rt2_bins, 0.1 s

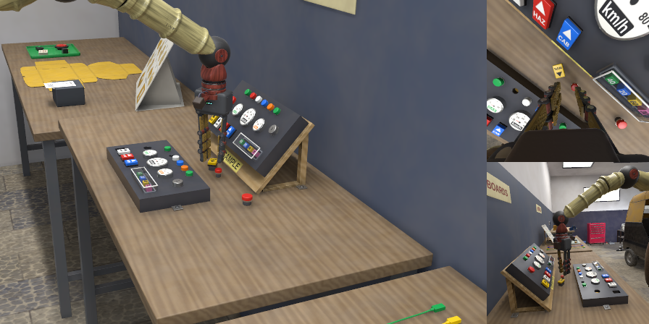R 773 -171 925, 0 1 -100, 40 -91 -1, 31. Camera -248 -1361 1545, 64 67 -38, 73 -68 2

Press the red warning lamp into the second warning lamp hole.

0 129 125 127 128 128 128 194
